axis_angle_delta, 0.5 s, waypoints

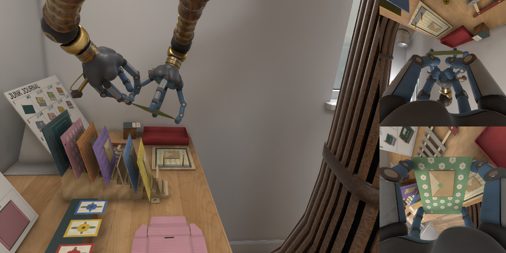R 604 -120 185, 23 42 -88, -94 -12 -31, 173, tips 0 -99 180, 94 -1 180, 1 93 179, -94 -2 179. L 655 -4 266, -35 -66 -67, 86 6 -51, 25, tips 0 23 179, 22 0 178, 0 -22 179, -23 0 179. Base. Camera 317 799 434, 15 -94 -30, -98 -18 6

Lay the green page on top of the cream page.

right position: -5.5 0.5 -6.3; rotation: -0.41 0.43 -0.80 32.8; gripper: 15.8; thumb: 0.0 0.2 0.0; index: -0.5 -0.2 0.1; middle: -0.3 -0.7 0.1; ring: 0.7 0.2 0.1
left position: 2.0 9.7 0.4; rotation: 0.52 -0.59 -0.62 32.7; gripper: 2.6; thumb: 0.0 0.1 0.0; index: 0.0 0.0 0.0; middle: 0.0 0.0 -0.1; ring: 0.0 0.0 0.0
base: 0.0 0.0 0.0
